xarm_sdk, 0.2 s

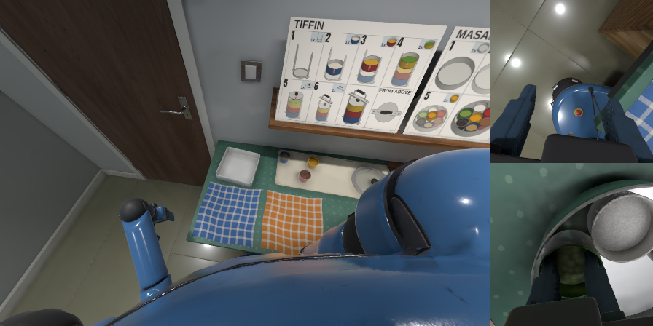R 121 -553 48, 0 0 -100, -43 -90 0, 27. L 398 255 105, 15 0 -99, 0 -100 0, 70. Base. Camera 98 -20 852, 53 -16 -83, -28 -96 0
right.set_servo_cartesian([121.4, -552.8, 48.1, -179.9, 0.2, -25.3])
right.set_gripper_position(246)
left.set_servo_cartesian([397.9, 254.9, 104.7, 179.9, -8.5, -0.1])
left.set_gripper_position(633)
base.move(0.0, 0.0, 0.0)

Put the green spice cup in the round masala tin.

right.set_servo_cartesian([121.5, -552.8, 45.8, -180.1, 0.1, -25.3])
right.set_gripper_position(276)
left.set_servo_cartesian([397.9, 255.1, 104.6, 179.9, -8.5, -0.1])
base.move(-0.1, -0.1, 0.0)
